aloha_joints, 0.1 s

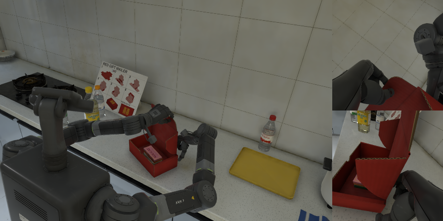R joints 71 24 -44 62 87 -83 -21, 594 -110 875, -30 22 -93, 58 81 0, 39, tips 15 9 124, 15 83 125, 6 44 74, -10 40 66, -22 39 59. L joints 79 13 -66 106 0 -76 47, 593 -64 1061, 76 -4 -65, -58 40 -70, 0, tips 15 -41 124, 16 -55 125, 7 -44 63, -10 -41 56, -22 -42 51. Torso joints 219. Base. Camera -292 -544 1702, 75 43 -51, 51 -86 4
[1.372, 0.222, -1.145, 1.859, 0.007, -1.318, 0.823, 0.00, 0.015, -0.041, 0.124, 0.016, -0.055, 0.125, 0.007, -0.044, 0.063, -0.010, -0.041, 0.056, -0.022, -0.042, 0.051, 1.245, 0.419, -0.768, 1.085, 1.513, -1.442, -0.369, 0.41, 0.015, 0.009, 0.124, 0.015, 0.083, 0.125, 0.006, 0.044, 0.074, -0.010, 0.040, 0.066, -0.022, 0.039, 0.059, 0.219, 0.000, 0.000, 0.000]

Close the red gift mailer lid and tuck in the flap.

[1.296, 0.249, -1.215, 1.932, -0.249, -1.282, 0.888, 0.00, 0.018, -0.067, 0.113, 0.021, -0.032, 0.114, 0.006, -0.044, 0.063, -0.010, -0.043, 0.056, -0.021, -0.042, 0.051, 1.246, 0.418, -0.768, 1.084, 1.514, -1.442, -0.371, 0.41, 0.015, 0.009, 0.124, 0.016, 0.084, 0.125, 0.006, 0.044, 0.074, -0.010, 0.040, 0.066, -0.021, 0.039, 0.060, 0.219, 0.000, 0.000, 0.000]
